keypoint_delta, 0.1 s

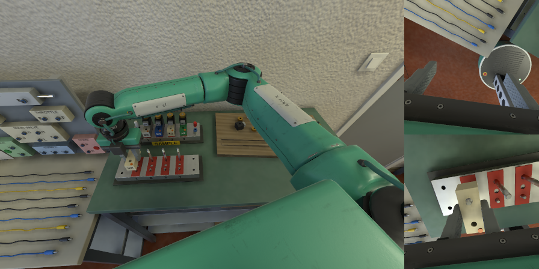R -238 454 294, 1 100 -1, 100 -1 6, 29. L -531 267 77, 0 100 0, 94 0 34, 110. Base. Head -20 49. Camera 556, 0 75 66, 100 0 0

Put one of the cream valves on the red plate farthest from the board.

R500523500528500501470500497 L500500500500500500500500500 B500500500
